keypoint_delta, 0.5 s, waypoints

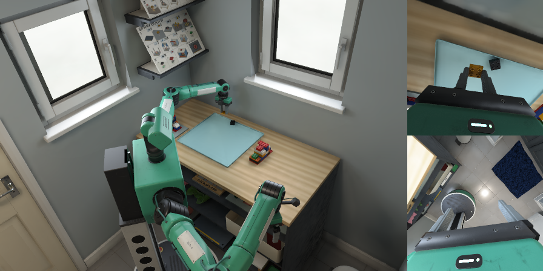R 171 1103 779, 0 100 0, 20 0 -98, 110. L 35 1283 1878, 0 100 0, 81 0 -58, 31. Base. Camera 1374, -5 62 78, 100 8 0

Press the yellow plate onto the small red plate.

R500500500500500500500500500 L580479361472500494529500507 B500500500
